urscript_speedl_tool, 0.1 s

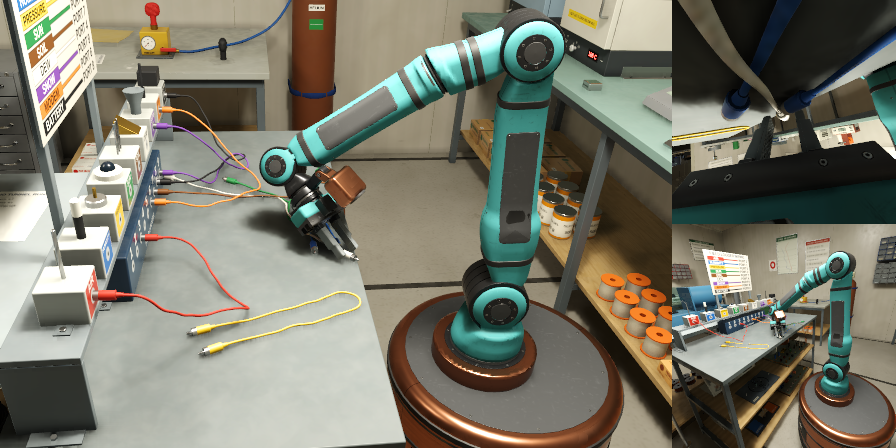R 48 700 1089, 63 59 -51, 64 0 77, 31. Base. Camera 1521, 2 51 86, 100 -4 0

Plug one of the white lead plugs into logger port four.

speedl(in_tool([0.000, 0.000, 0.000, 0.00, 0.00, 0.00]), a=5)
rq_move(183)
set_base([0.000, 0.000, 0.00])
